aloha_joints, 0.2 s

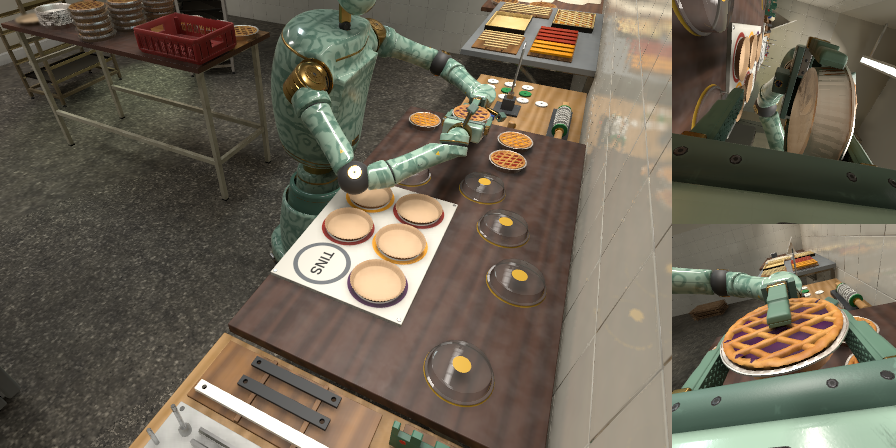R joints 63 32 -50 93 -67 55 -81, 541 4 164, 1 100 -5, 100 -1 1, 107. L joints 74 38 -74 90 -32 47 -14, 542 4 139, 1 -100 0, 0 0 100, 84. Torso joints 244. Base. Camera 699 -1275 790, -33 68 -66, 90 44 0
[1.299, 0.667, -1.287, 1.576, -0.561, 0.816, -0.251, 0.76, 1.103, 0.552, -0.881, 1.624, -1.165, 0.966, -1.408, 0.97, 0.244, 0.000, 0.000, 0.000]

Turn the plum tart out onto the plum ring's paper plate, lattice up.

[1.303, 0.671, -1.300, 1.581, -0.545, 0.810, -0.203, 0.76, 1.110, 0.551, -0.889, 1.619, -1.157, 0.966, -1.354, 0.95, 0.244, 0.000, 0.000, 0.000]
